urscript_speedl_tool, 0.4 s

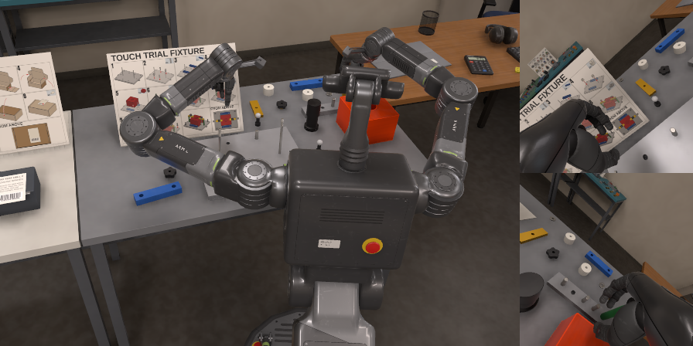R 341 923 1518, 0 100 -1, -38 1 92, 30, tips 15 25 124, 23 69 125, 6 69 125, -10 40 67, -21 39 59. L -74 892 1342, 0 100 1, 19 1 -98, 30, tips 15 -24 125, 24 -69 125, 6 -70 126, -10 -40 65, -22 -40 57. Base. Camera 1084, 2 67 74, 100 -4 0

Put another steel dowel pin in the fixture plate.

speedl(in_tool([0.026, 0.126, 0.137, 0.00, 0.00, -0.34]), a=5) # right
rq_move(176) # right
set_thumb([0.000, 0.000, 0.000]) # right
set_index([0.000, 0.000, 0.000]) # right
set_middle([0.000, 0.000, 0.000]) # right
set_ring([0.000, 0.000, 0.000]) # right
set_little([0.000, 0.000, 0.000]) # right
speedl(in_tool([-0.034, -0.002, -0.034, -0.02, 0.00, -0.06]), a=5) # left
rq_move(175) # left
set_thumb([0.000, 0.000, 0.000]) # left
set_index([0.000, 0.000, 0.000]) # left
set_middle([0.000, 0.000, 0.000]) # left
set_ring([0.000, 0.000, 0.000]) # left
set_little([-0.001, 0.001, 0.003]) # left
set_base([0.000, 0.000, 0.000])
